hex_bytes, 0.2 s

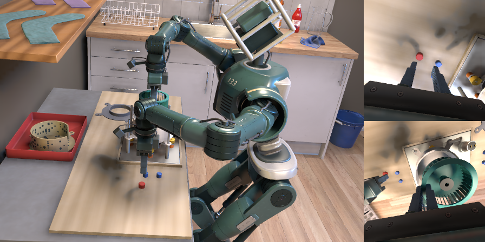R -47 567 1245, 1 100 1, -3 -1 100, 9. L -57 712 1059, 2 100 1, -6 -1 100, 36. Base. Camera 800, 4 45 89, 100 -9 0

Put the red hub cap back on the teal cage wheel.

7F97EA841800800800FFF81E7728EF815812829ABC800800800
